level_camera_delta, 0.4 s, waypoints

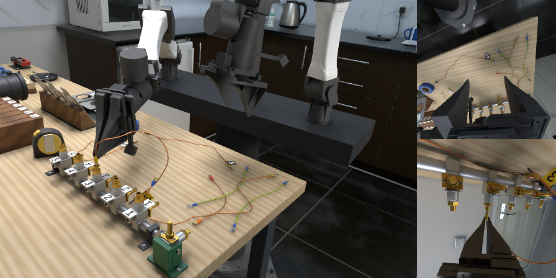R -192 314 575, -28 18 -94, 96 1 -28, 5. L 90 269 758, -18 97 -13, 57 0 -82, 75. Camera 419, 3 43 90, 100 -6 0

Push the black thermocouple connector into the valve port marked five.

R500504499501500500495
